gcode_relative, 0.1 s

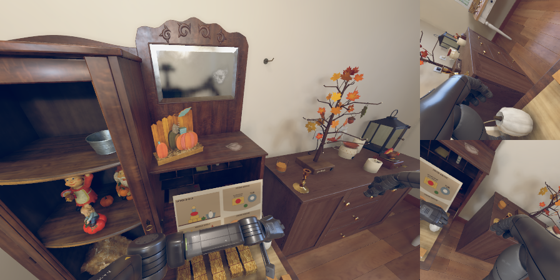R 314 -398 486, 0 0 -100, 99 14 0, 96, tips 15 -12 123, 21 106 124, 4 106 125, -13 107 122, -28 104 102. L 447 -218 142, 37 -5 -93, -27 95 -16, 68, tips 15 -5 124, 21 -88 126, 4 -88 126, -13 -89 122, -27 -91 109. Base. Camera 83 3 768, 89 6 -45, 7 -100 0

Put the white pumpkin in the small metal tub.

T1 G91 G1 X-0.3 Y-0.1 Z0.1
T2 G91 G1 X3.0 Y-0.8 Z-9.8 A0.0 B0.0 C0.0 S67.9
